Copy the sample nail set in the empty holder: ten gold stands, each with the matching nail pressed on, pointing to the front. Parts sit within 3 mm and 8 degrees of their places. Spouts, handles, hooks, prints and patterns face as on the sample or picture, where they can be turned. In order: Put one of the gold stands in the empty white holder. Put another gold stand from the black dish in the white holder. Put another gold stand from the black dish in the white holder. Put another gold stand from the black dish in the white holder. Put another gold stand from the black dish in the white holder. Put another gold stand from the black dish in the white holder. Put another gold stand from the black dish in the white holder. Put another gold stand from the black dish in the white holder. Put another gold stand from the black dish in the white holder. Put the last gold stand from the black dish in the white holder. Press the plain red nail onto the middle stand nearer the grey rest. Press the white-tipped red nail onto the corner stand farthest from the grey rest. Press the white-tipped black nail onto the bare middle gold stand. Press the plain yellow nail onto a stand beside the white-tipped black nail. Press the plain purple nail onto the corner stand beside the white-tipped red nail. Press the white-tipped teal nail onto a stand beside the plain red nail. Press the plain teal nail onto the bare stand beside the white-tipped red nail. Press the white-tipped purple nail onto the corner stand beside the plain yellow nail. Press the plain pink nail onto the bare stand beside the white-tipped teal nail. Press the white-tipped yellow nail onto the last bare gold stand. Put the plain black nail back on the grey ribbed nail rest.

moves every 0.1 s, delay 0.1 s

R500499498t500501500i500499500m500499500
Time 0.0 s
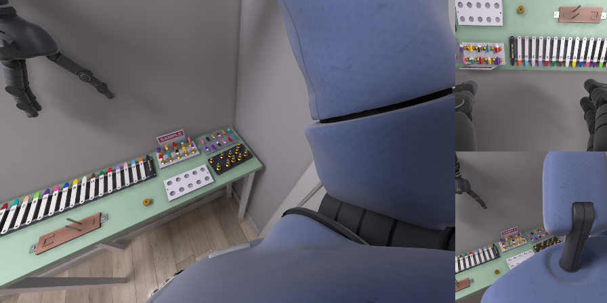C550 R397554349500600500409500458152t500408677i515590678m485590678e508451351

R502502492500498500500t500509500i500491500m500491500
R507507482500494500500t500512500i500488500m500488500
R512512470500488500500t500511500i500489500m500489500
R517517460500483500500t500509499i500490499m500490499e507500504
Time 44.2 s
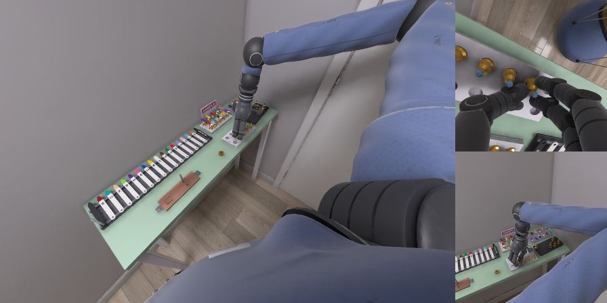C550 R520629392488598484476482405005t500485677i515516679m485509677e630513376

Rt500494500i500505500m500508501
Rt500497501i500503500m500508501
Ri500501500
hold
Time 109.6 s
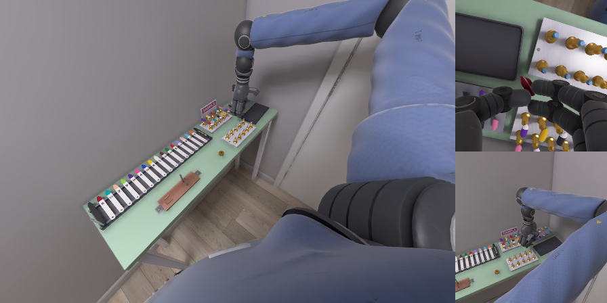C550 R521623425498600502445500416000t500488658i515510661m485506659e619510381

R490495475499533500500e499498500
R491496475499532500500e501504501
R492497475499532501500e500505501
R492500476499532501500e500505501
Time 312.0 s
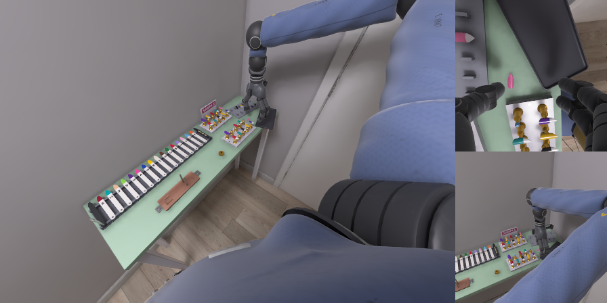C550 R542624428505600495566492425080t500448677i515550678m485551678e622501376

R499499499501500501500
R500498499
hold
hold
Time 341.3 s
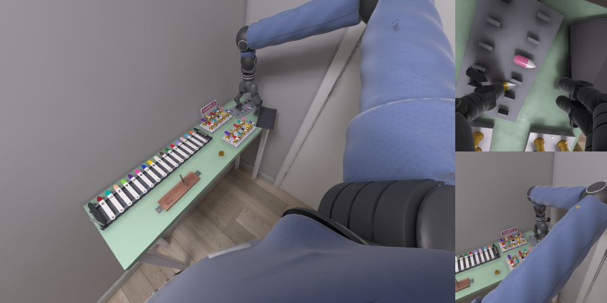C550 R537631447508600494585490448080t500448677i515551678m485551678e607505385

R506498492500507499500
R506498493500504499500
R505499493
R503499495
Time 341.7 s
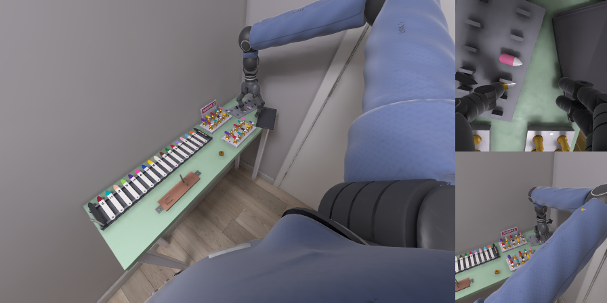C550 R540631444508599494582490443081t500447677i515551678m485551678e610506384

hold
hold
R501498496500503500500t500501500
R503498493500505500500
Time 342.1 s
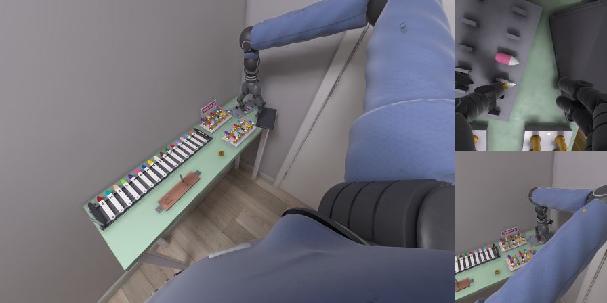C550 R540631443508599494580490441080t500448677i515551678m485551678e612506383

R504498493499503499500
R504497496499497499500
R506497502499481498500
R508498508499465498500
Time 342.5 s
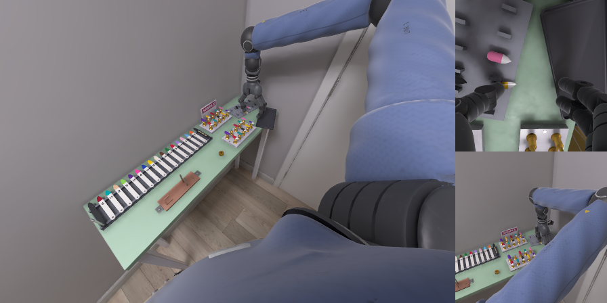C550 R543630443511599494589487457080t500448677i515551678m485551678e611505383

R506497511499460498500e487489502
R504497511500461497500e487488501
R502497511501464497500e491493501
R500497509501469498500e499507503
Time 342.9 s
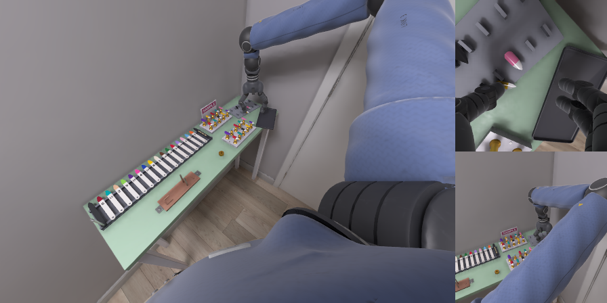C550 R545630448516599500599484507080t500448677i515551678m485551678e607500383

R499498505501481499500e503511503
Re501507502
hold
hold
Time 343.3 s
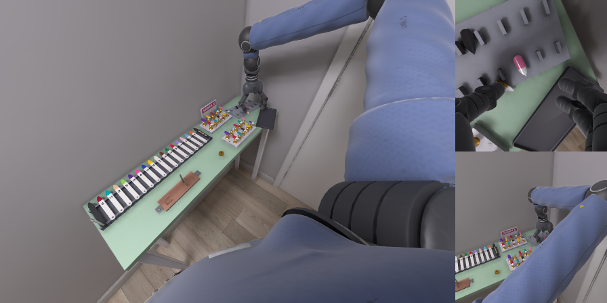C550 R544630450516599504596483523080t500449677i515551678m485551678e608502383

Rt500499500
R500498499
R500497498500502500500
R499494496500507500500
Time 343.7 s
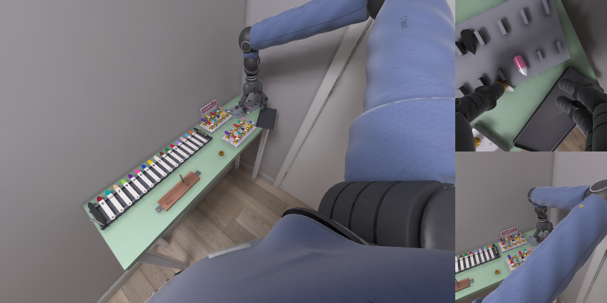C550 R545629450516599503596483520080t500448677i515551678m485551678e609502383

R498492493500515499500
R497493489500529498500
R496494485499542496500
R492495484498549495500e482509510
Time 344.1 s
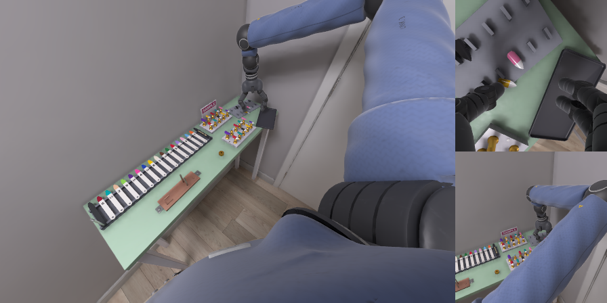C550 R544627446519598496596481481080t500448677i515551678m485551678e606504385

R488496485498551495500e482512511
R484498487497551496500e486515510
R484500489497550498500e491514508
R483501492497547498500e490502504
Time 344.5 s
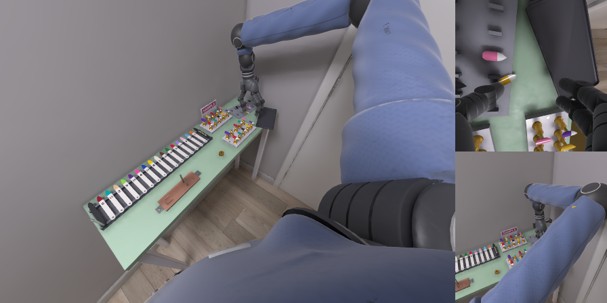C550 R538627440514597479554474420080t500448677i515551678m485551678e602508388

R484501494497542499500e492494501
R489500496498528500500e498497500
R497500497499512500500
R501499497
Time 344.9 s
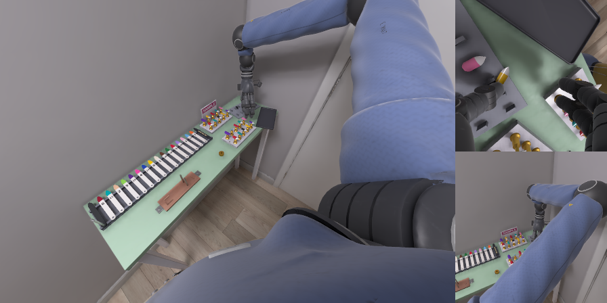C550 R533628438505596471515471406080t500448677i515551678m485551678e600506388

R503499497
R503498496500500500500
R503498495
R505499495501498501500
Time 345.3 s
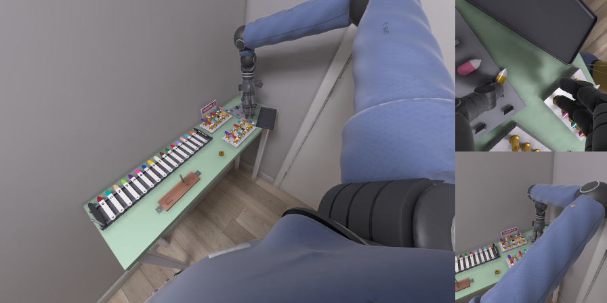C550 R534628437505596471515471406080t500448677i515551678m485551678e602506387

R507500495503494501500
R509500495505489501500
R511501496506484501500
R508500497505487501500
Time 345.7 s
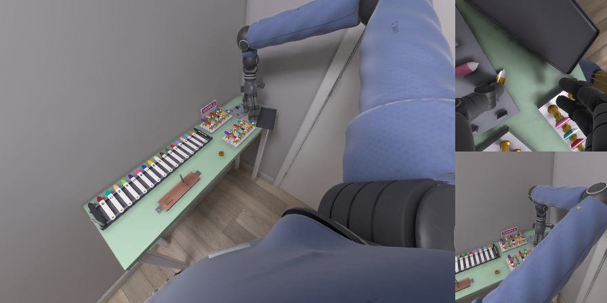C550 R538629436507597478531477408080t500448676i515551678m485551678e608505384

hold
R500499499500499500500
hold
hold
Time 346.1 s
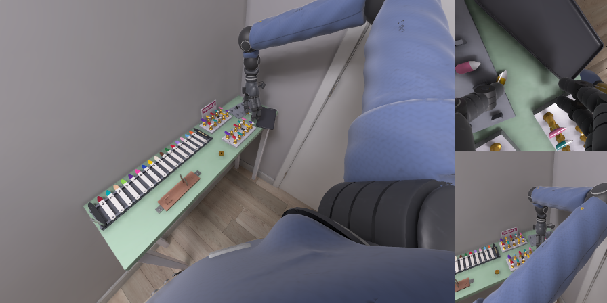C550 R539629436507598480535479409080t500448676i515551678m485551678e609505384

hold
R498498496501507500500
R496499493502512501500
R498500492502506501500
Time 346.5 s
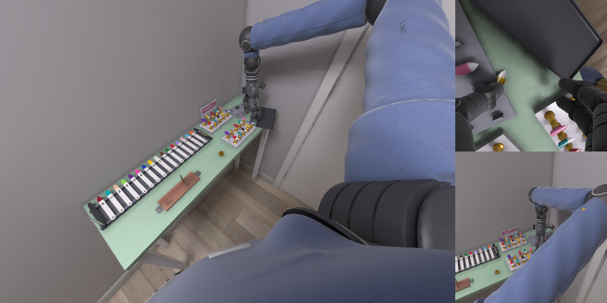C550 R538629434505598481527480406080t500448676i515551678m485551678e612506383

R502499493502498501500
R505499495502490501500
R508500497503485501500e504495496
R509500498503483501500e503496497
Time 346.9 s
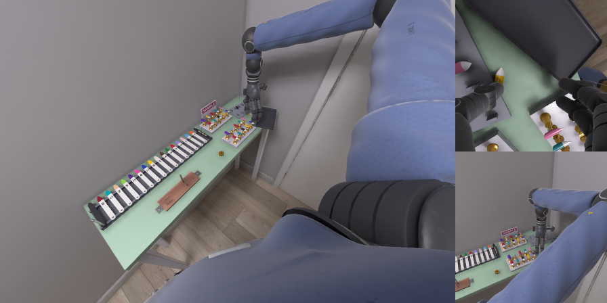C550 R540630433505599485539484409081t500447676i515551678m485551678e615505381

R509501499502484500500t500501500e504500498
R509502501501484500500e502500499
R508501502500484500500e499499500
R506499501500487500500e499499500
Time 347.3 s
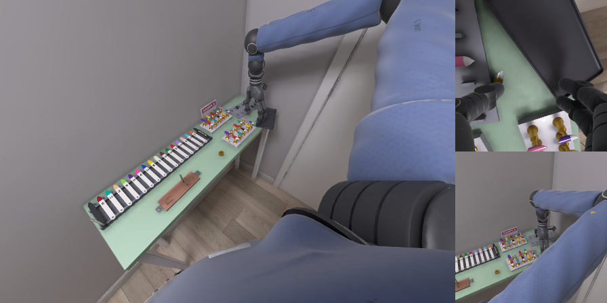C550 R545631434508599488560486421080t500448676i515551678m485551678e616503380

R505499500500491500500
R502497500500495500500
R500494500
R498491501501498500500
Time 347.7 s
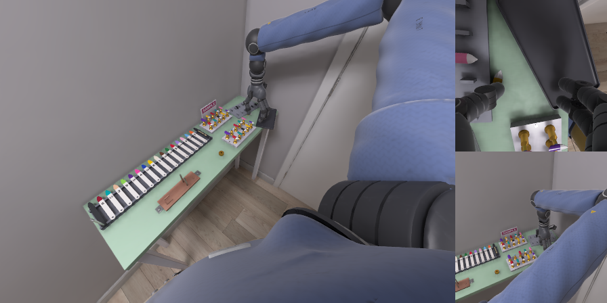C550 R546630435509599489567486427080t500448676i515551678m485551678e617502379

R497488503502496501500
R495486503504493504500
R494487503505491505500
R496492502504494504500
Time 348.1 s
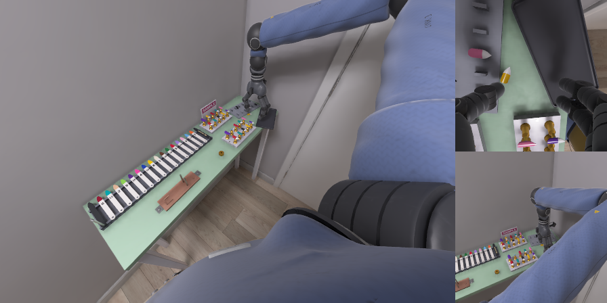C550 R544625436505600495574493434080t500448676i515551678m485551678e620501377

hold
R499499499
hold
R499498499500499500500t500504500i500496500m500496500
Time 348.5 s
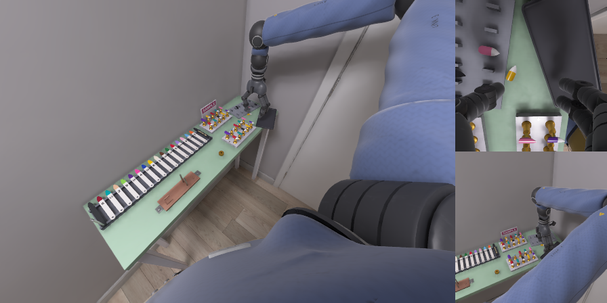C550 R543625437503600496576495435080t500448676i515551678m485551678e622501376

R495494500501498501500t500510491i500488488m500488488
R490491502502496502500t500512487m500488488
R483497505502493504500t500512484i500488484m500488484e499511505
R478507508503491505500t500508495i500500501m500500501e501522508
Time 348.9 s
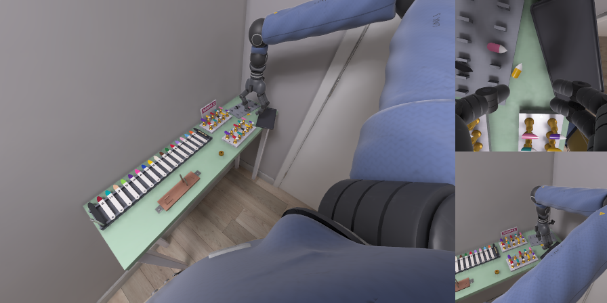C550 R539623439500600498580499440054t500461665i515537666m485537666e621502377

R480518507504490506500t500505501i500497501m500497501e505531508
R485521505504490506500t500497502i500498496m500498496e509531505
R492518502503492505500t500497498i500497493m500497493e509524502
R497512500502495504500t500499495i500498494m500498494e510520500
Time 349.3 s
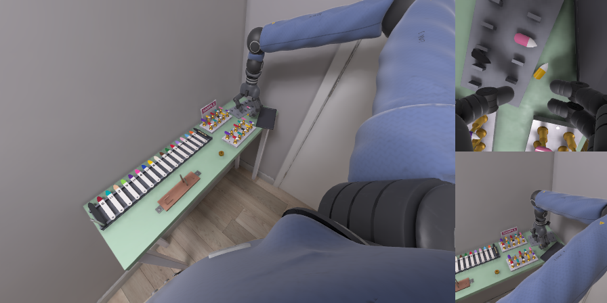C550 R532633441492600503588508453049t500463663i515534661m485534661e623513379

R499507498501497503500t500502495i500500498e509515499
R500501499t500503500i500498499m500498499e503507500
Rt500507500i500494498m500494498
Rt500500501i500499500m500499500
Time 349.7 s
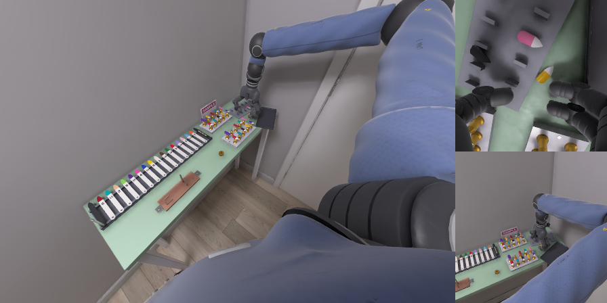C550 R532634442490599503588510454040t500467660i515530659m485530659e626516379

R500499498t500499498i500502500m500502500
R500502498m500504501
R499505498
R499505499500501499500
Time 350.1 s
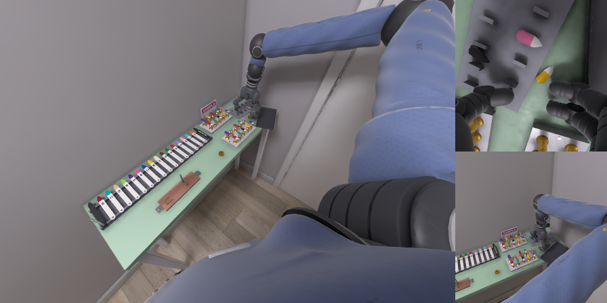C550 R532636441490599503588510454046t500465658i515533660m485533660e626517379

R499502499
R499500498
hold
hold
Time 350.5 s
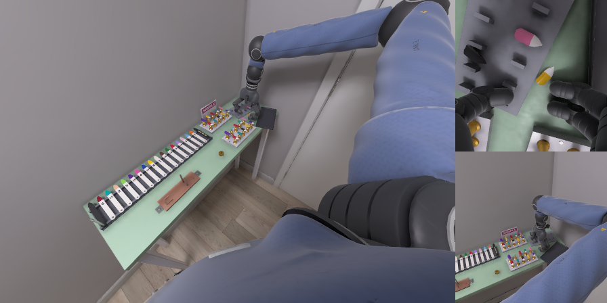C550 R532637441491600503588509454046t500465658i515534660m485534660e625517379

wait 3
R500499499
R500500499
hold
hold
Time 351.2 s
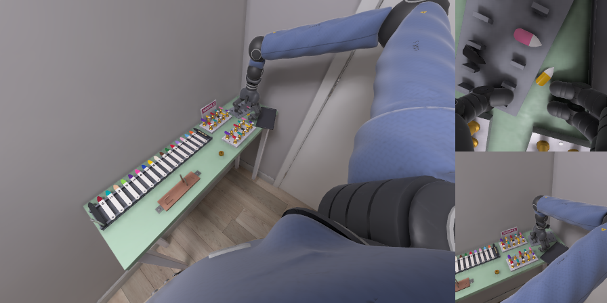C550 R532637441491600503588509454046t500465658i515534660m485534660e625517380

R499498499i500500501
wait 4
R498499500501499501500
R496499502
R496499502
R496499502
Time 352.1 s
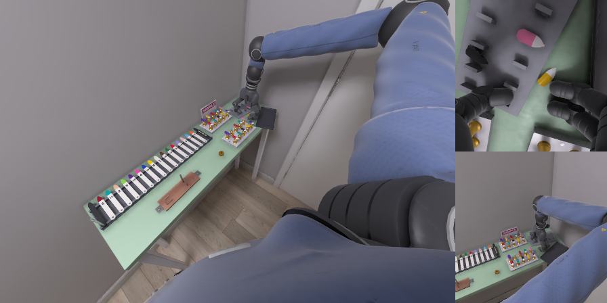C550 R531637442490599504588510455046t500465658i515534660m485534660e624517380

hold
R499498500
hold
R499497499
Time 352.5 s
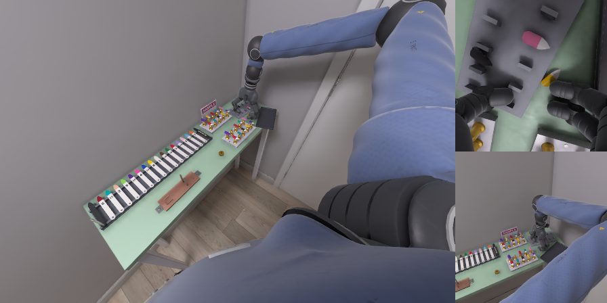C550 R530637443490599504588510454046t500465658i515533660m485534660e624517380

R499497499
R499497499
R499496499
R499496499
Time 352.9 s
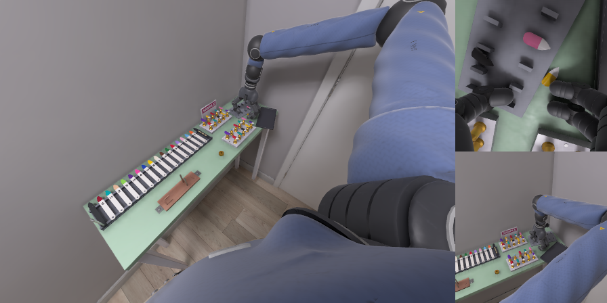C550 R530637443490599503588510454046t500465658i515534660m485534660e624517380

R498496500
hold
hold
hold
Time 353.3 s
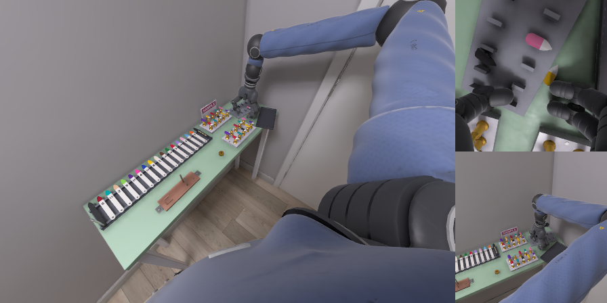C550 R530636443490599503588510454046t500465658i515534661m485534660e623517380

R499497500
R498496501
R498496502
R498497502
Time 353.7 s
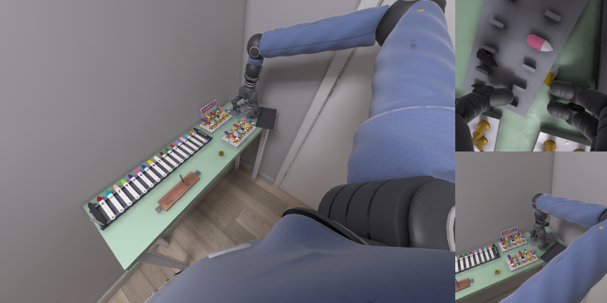C550 R529635444490599503588510454046t500465658i515534661m485534660e623516381

R498497502
R497498502
R497498503
R498498502
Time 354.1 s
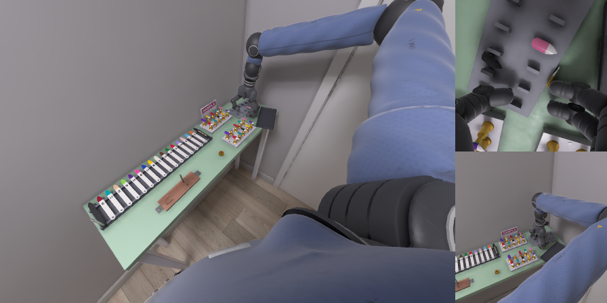C550 R528635446490599503588510454046t500465658i515534661m485534660e621516381

R498498501
R498499501
hold
hold
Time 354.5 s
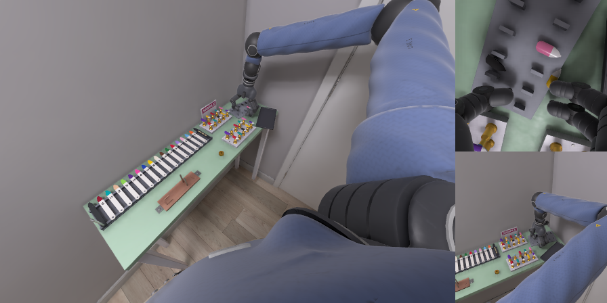C550 R528635447490599503588510454046t500465658i515534661m485534660e620516382

R500495498
R501491498500502499500
R505488499497512495500
R508487500495520492500
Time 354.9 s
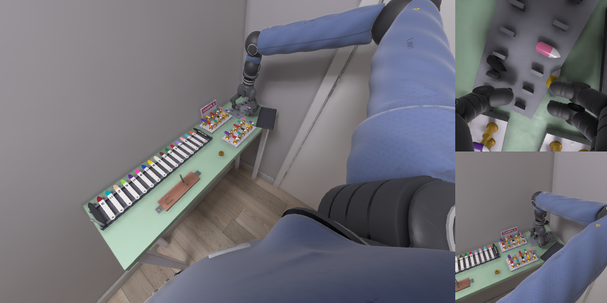C550 R529633447492600503587509451046t500465658i515534661m485534660e619515382

R505491500496515494500
hold
hold
hold
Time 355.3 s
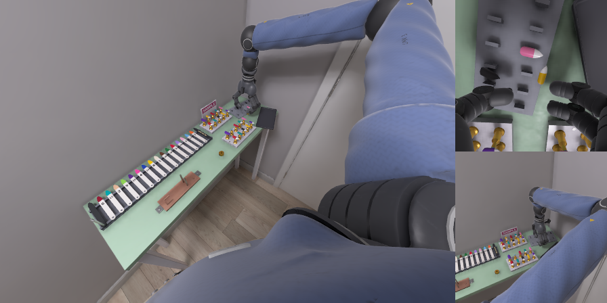C550 R531631447498600499577501437046t500465658i515534661m485534660e616514384

R500490498499501498500t500497503i500505505m500505506e492494502
R502482497498503497500t500493512i500509515m500509516e490490502
R510477492497505495500t500485518i500515517m500515517e494490500
R521478486495506494500t500487514i500511511e496484497
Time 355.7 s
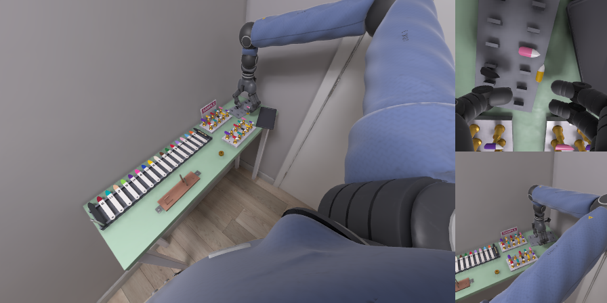C550 R534625445503600497574496433064t500457670i515544674m485544674e614510383

R526485484494507493500i500507504m500507504e495478495
R525493485494507493500t500495502i500502501m500502501
R517502490495505494500t500500499
R509507495497503496500t500500499
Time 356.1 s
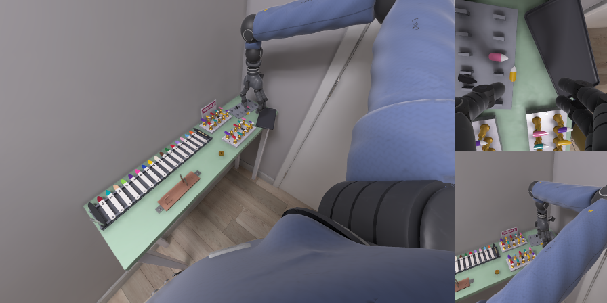C550 R543621440510599489567485428080t500448677i515550678m485550678e613504382

R503506497498501498500
hold
hold
hold
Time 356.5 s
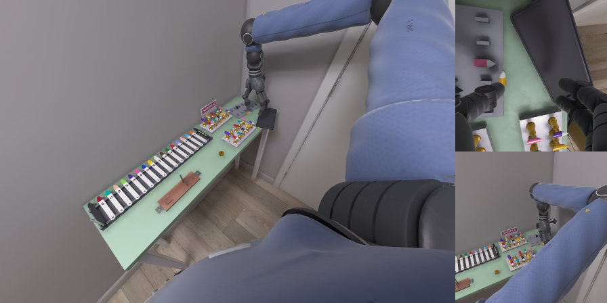C550 R545624439512598486566482427079t500448676i515550678m485550678e612505382

R500503498
R500508498
R500510498
R499508498
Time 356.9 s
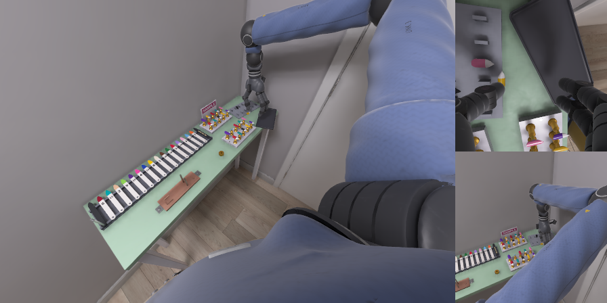C550 R545627439512598486566481427079t500448676i515550678m485550678e612506383

R499505499
R500502499
hold
hold
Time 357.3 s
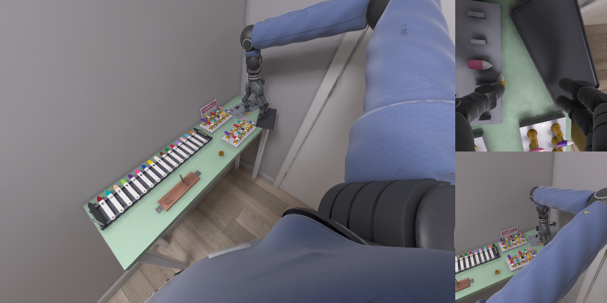C550 R545629439512598486566481427079t500448676i515550678m485550678e612507383

hold
R499499499
hold
hold
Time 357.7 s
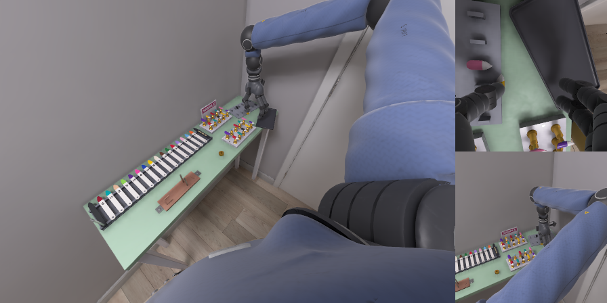C550 R545629439512598486566482427079t500448676i515550678m485550678e612507383

R500499498
R500500498
hold
R499500499
hold
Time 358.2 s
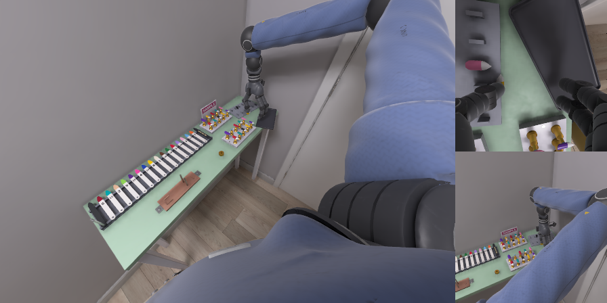C550 R545630439512598486566482427079t500448676i515550678m485550678e612508384

R500498499
hold
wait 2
R499498498
hold
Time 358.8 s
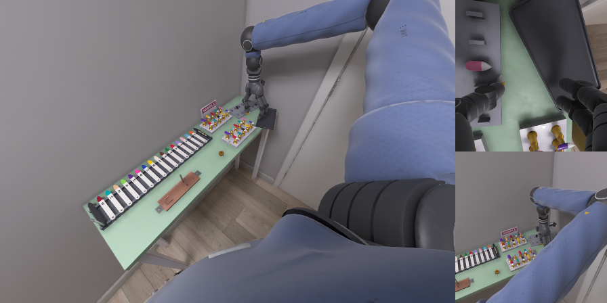C550 R545630439512598486566482427079t500449676i515550678m485550678e612508383

hold
R500497499498501497500
R500496498495501495500e472494510
R500495498493500494500e466489510
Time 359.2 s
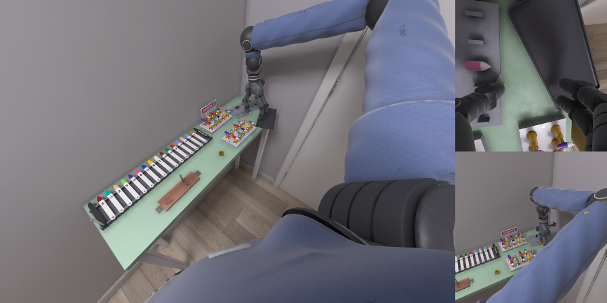C550 R545629439515598484565478427079t500449676i515550678m485550678e607506385

R501495497494500494500e469490508
R502496497495500495500e474492506
R502496497496500496500e477493505
R501498497e482494504
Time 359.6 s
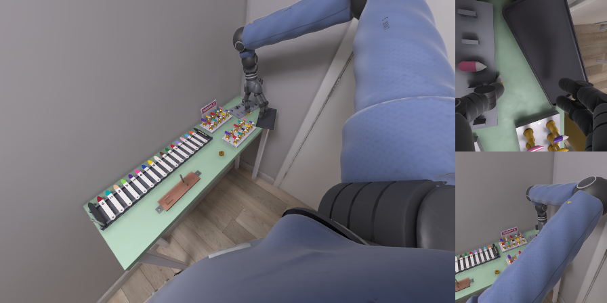C550 R546628438522595476563467429080t500448676i515550678m485550678e597501387

R500499497e488495502
R501500497
R501500497
R501500496500502500500
